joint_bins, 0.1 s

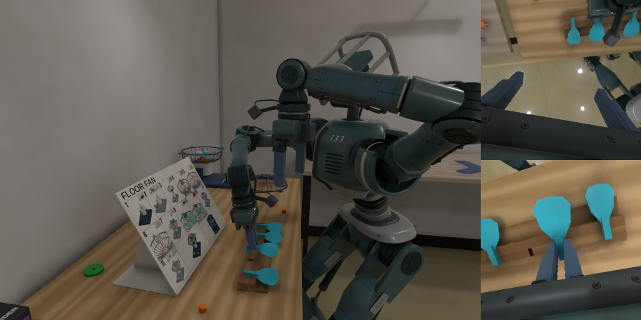R joints 95 -7 -104 69 -69 77 99, 414 126 74, -18 8 -98, 45 89 -1, 11. L joints 150 56 -123 105 -56 101 -2, 379 291 330, 0 -1 -100, -71 -71 0, 110. Torso joints 299. Base. Camera 635 856 507, -24 -94 -23, -97 25 0

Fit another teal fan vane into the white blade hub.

133 145 128 146 129 125 143 0 128 129 128 128 128 128 128 255 128 128 128 128
